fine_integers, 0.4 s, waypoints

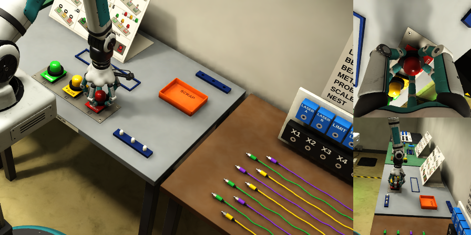R 488 68 43, -1 0 -100, -93 36 1, 52, tips 0 -35 146, 33 -11 146, 19 28 147, -20 27 147, -33 -12 147. Base. Camera -356 -773 1214, 59 36 -72, 63 -77 13
48789,6821,4334,17789,-25857,-77,5203,0,-3456,14636,3336,-1086,14625,1928,2783,14667,-1985,2715,14692,-3277,-1154,14680,0,0,0

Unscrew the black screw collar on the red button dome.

48790,6825,4348,21410,-22913,-72,3718,0,-3058,14501,2752,-888,14486,1624,2083,14467,-1536,2087,14437,-2684,-751,14380,0,-6,-1
